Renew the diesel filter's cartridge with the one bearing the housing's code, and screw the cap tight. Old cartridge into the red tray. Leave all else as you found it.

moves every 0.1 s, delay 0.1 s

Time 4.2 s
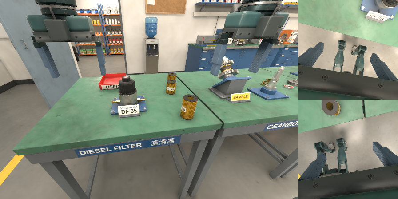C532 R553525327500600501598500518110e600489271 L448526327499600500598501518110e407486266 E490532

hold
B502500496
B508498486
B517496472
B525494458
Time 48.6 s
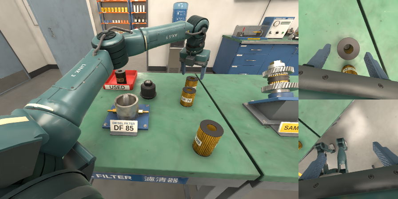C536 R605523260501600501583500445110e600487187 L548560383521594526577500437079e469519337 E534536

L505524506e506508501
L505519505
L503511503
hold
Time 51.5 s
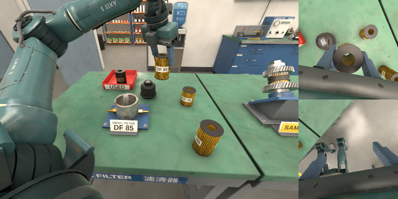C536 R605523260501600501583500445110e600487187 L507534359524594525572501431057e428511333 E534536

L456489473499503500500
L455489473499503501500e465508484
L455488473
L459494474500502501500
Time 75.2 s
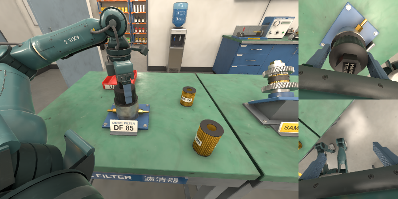C536 R605523260501600501583500445110e600487187 L474557338500600500546500411082e404526325 E534536

L500500500499446500500
L500500500499445500500
L500500500500446500500e498497498
L500500500500446501500
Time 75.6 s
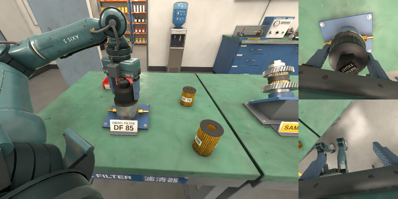C536 R605523260501600501583500445110e600487187 L474557338500600500598500478082e403525324 E534536

L500500500500446500500
L500500500500446500500
L500500500500445500500e498497498
L500500500499445500500
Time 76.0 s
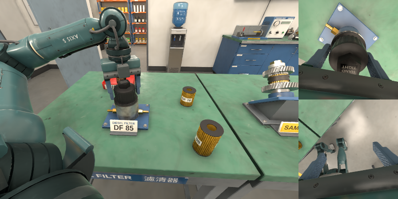C536 R605523260501600501583500445110e600487187 L474557338500600500589500546082e403525324 E534536

L500500500499446500500
L500500500500446500500
L500500500500446500500e500496498
L500500500500446500500
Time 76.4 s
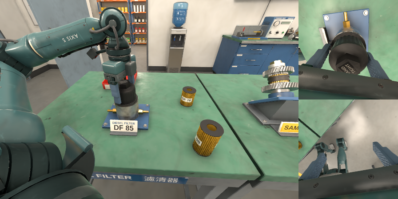C536 R605523260501600501583500445110e600487187 L474557338500600500529500596082e403524323 E534536

L500500500500446500500
L500500500500445500500
L500500500499446500500e501496499
L500500500499446500500
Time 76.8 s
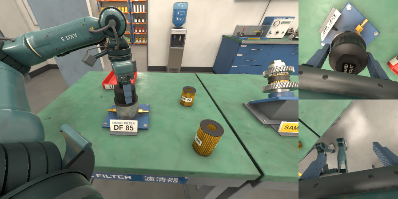C536 R605523260501600501583500445110e600487187 L474557338500600500451500587082e403523323 E534536

L500500500500445501500
L500500500500446501500
L500500500500447500500e500496498
L500500500500464500500
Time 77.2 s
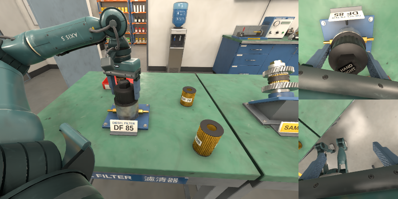C536 R605523260501600501583500445110e600487187 L474557338500600500403500525082e403522323 E534536

L500500500500485500500
hold
hold
L500500500500500500481
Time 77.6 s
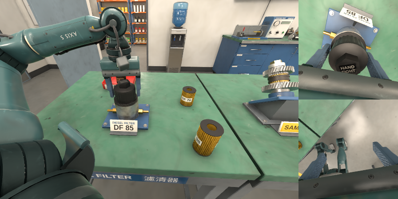C536 R605523260501600501583500445110e600487187 L474557338500600500400500493082e403521322 E534536

hold
hold
hold
L500500500500502500500
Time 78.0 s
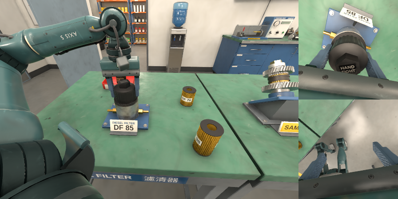C536 R605523260501600501583500445110e600487187 L474557338500600501400500492074e403521322 E534536

L500500500500518500500
L500500500500539500500
L500500500500551500500
L500500500500555500500e499500500
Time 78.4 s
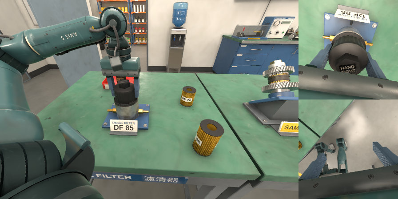C536 R605523260501600501583500445110e600487187 L474557338500600500402500520073e403521323 E534536

L500500500500555500500
L500500500500554500500
L500500500500554499500
L500500500500555499500
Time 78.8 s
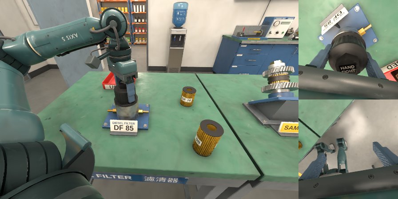C536 R605523260501600501583500445110e600487187 L474558338500600500447500585073e403522323 E534536

L500500500500555499500e500501500
L500500500500554499500
L500500500500554499500
L500500500500555499500
